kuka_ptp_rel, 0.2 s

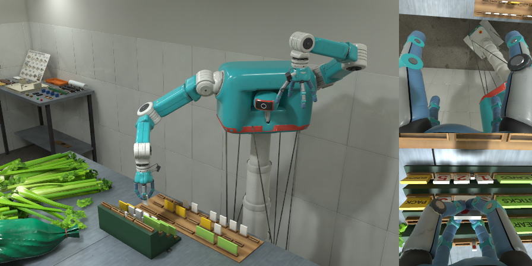R joints -24 55 8 100 57 -76 -1, 232 -579 145, 6 1 -100, 100 -5 6, 5, tips 0 -8 121, 9 0 122, 0 10 122, -9 0 123. L joints 114 27 -69 73 -67 104 -15, 419 -2 621, 0 0 -100, 0 -100 0, 126, tips 0 73 123, 73 0 123, 0 -73 123, -73 0 123. Torso joints 657. Base. Camera 1857 -574 1063, -92 13 -36, 14 99 1

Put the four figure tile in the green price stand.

R: PTP_REL {A1 7.88, A2 1.19, A3 -2.33, A4 -6.29, A5 1.04, A6 -1.78, A7 -1.47}
R: GRIP(0.0)
L: PTP_REL {A1 0.00, A2 0.02, A3 0.01, A4 0.05, A5 0.01, A6 -0.01, A7 0.03}
